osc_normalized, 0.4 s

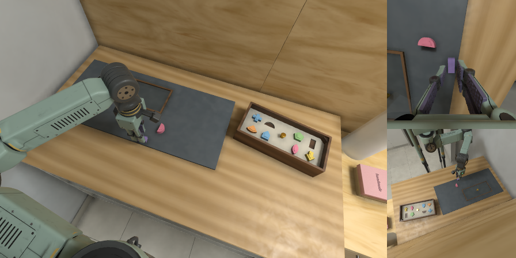R 574 169 58, 0 0 -100, -99 -12 0, 24. Base. Camera 321 -78 660, 48 12 -87, 33 -94 5

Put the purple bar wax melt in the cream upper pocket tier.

[-0.003, 0.004, -0.010, 0.000, 0.000, 0.000, 0.60, 0.000, 0.000, 0.000]
